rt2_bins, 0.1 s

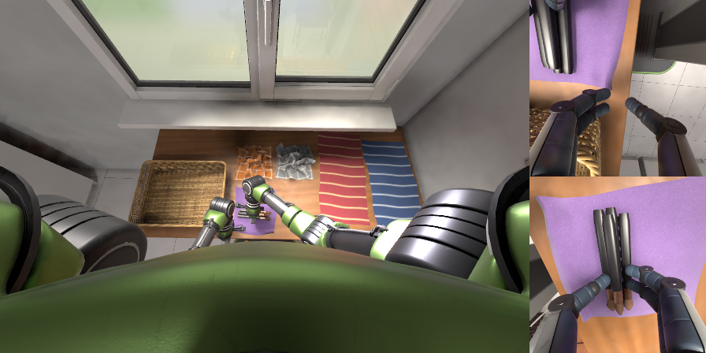R 275 50 36, 0 0 -100, 100 -8 0, 21, tips 0 -19 145, 12 19 147, -12 19 147. L 180 166 57, 0 1 -100, -100 4 0, 20, tips 0 19 146, 12 -18 147, -12 -18 146. Base. Head 0 69. Camera 87 1 1027, 36 0 -93, 0 -100 0

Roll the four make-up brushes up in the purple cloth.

0 128 128 128 128 128 128 211 128 128 128 128 128 128 128 128 128 128 128 128 128 128 128 214 128 128 128 128 128 128 128 128 128 128 128 128 128 128
